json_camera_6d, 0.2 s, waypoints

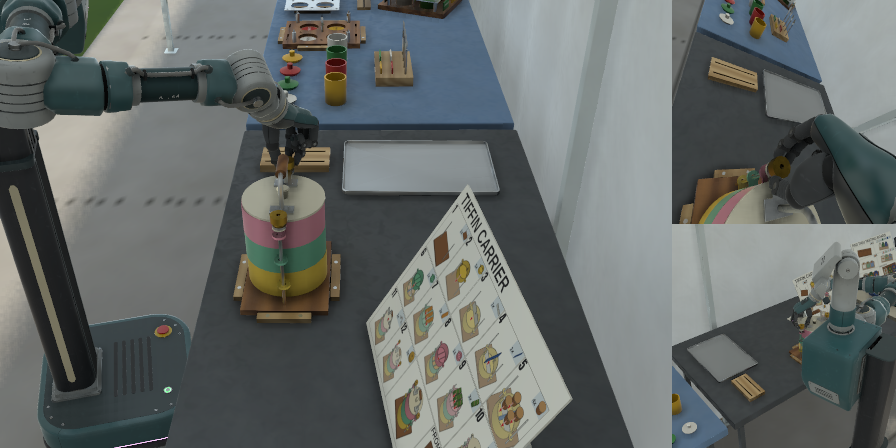R -86 -111 1321, 1 82 58, 52 -50 69, 19, tips 14 30 124, 24 64 125, 6 63 125, -10 40 64, -21 40 58. Base. Camera 867, -1 -82 -58
{"arm": {"position": [-0.086, -0.111, 1.321], "rotation": [-0.853, -0.295, 0.432, 0.523, -0.496, 0.694], "gripper": 0.019, "thumb": [0.014, 0.030, 0.124], "index": [0.024, 0.064, 0.125], "middle": [0.006, 0.063, 0.125], "ring": [-0.010, 0.040, 0.064], "little": [-0.021, 0.040, 0.058]}, "base": [0.000, 0.000, 0.000]}

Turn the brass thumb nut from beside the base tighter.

{"arm": {"position": [-0.086, -0.112, 1.321], "rotation": [-0.726, -0.389, 0.567, 0.687, -0.424, 0.590], "gripper": 0.004, "thumb": [0.018, 0.061, 0.111], "index": [0.021, 0.049, 0.120], "middle": [0.005, 0.050, 0.119], "ring": [-0.010, 0.040, 0.060], "little": [-0.021, 0.040, 0.055]}, "base": [0.001, 0.000, 0.001]}
